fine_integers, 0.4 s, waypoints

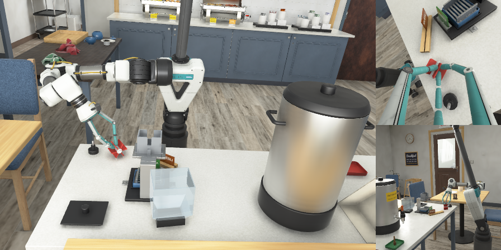R 453 -312 58, 12 57 -82, 36 -79 -50, 9, tips 0 -8 200, 10 7 200, -11 7 199. Base. Camera 1544 -216 700, -88 17 -45, 15 99 8
45333,-31197,5769,-25165,-4214,-2981,925,0,-798,19982,1008,664,19997,-1101,695,19929,0,0,0

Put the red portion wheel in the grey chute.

45331,-31207,5742,-25136,-4152,-3058,0,0,-980,19954,240,101,19903,-450,253,19933,3,-23,0
